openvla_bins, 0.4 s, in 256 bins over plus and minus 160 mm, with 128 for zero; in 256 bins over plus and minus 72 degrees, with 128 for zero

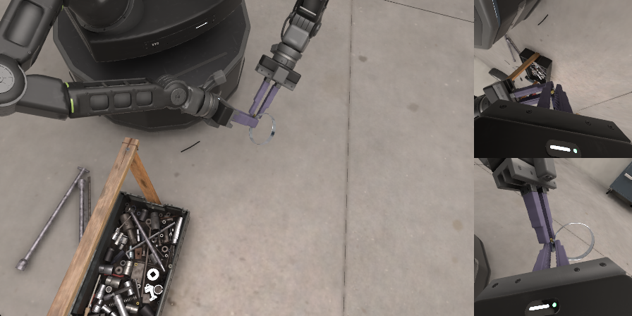R 38 -102 1047, 72 19 67, 52 50 -70, 13. L 53 -127 1054, -47 84 26, 88 42 24, 12. Camera 1178, 11 -38 -92

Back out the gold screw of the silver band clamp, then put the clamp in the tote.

128 128 128 128 128 128 0 129 128 128 127 129 128 0
